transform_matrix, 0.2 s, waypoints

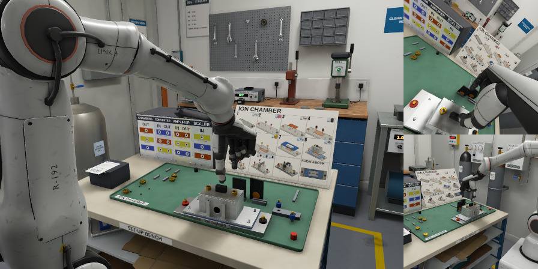R 611 -82 147, 4 0 -100, 100 -8 4, 51, tips 21 15 177, 21 113 178, 8 62 105, -14 57 94, -30 56 85. Base. Camera -169 -343 491, 88 40 -27, 40 -91 -3
matrix: 0.078 0.996 0.040 0.611 0.997 -0.078 -0.003 -0.082 0.000 0.041 -0.999 0.147; gripper: 0.051; thumb: 0.021 0.015 0.177; index: 0.021 0.113 0.178; middle: 0.008 0.062 0.105; ring: -0.014 0.057 0.094; little: -0.030 0.056 0.085
base: 0.000 0.000 0.000

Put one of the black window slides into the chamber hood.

matrix: 0.099 0.994 0.049 0.634 0.995 -0.099 -0.004 -0.085 0.001 0.049 -0.999 0.143; gripper: 0.018; thumb: 0.022 0.038 0.177; index: 0.022 0.089 0.178; middle: 0.009 0.062 0.105
